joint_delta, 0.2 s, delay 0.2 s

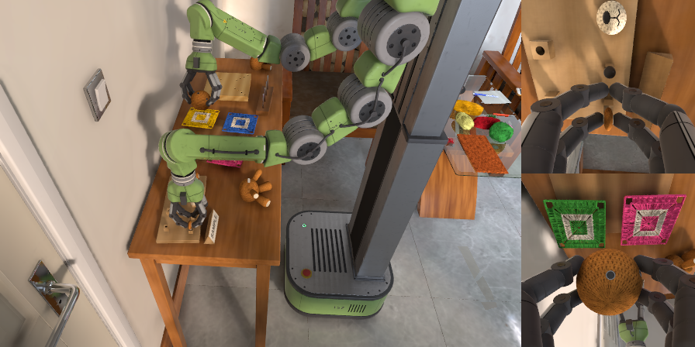R joints -7 8 46 67 146 146 -31, 553 -44 984, 5 40 -92, -98 17 2, 46, tips 20 -30 145, 18 32 146, -18 32 146, -18 -30 145. L joints 13 8 32 60 133 123 128, 538 319 829, 0 7 -100, -100 -7 -1, 0, tips 18 8 146, 18 -7 145, -18 -11 146, -18 12 146. Torso joints 747. Base. Camera 324 960 1643, 2 -72 -70, -100 -5 2

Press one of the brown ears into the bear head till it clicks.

R500500500500500500500485t498545475i502439457m502439459r502558461 L487473590501439611346506t500503501i500496502m500499501r500499500 B500500500
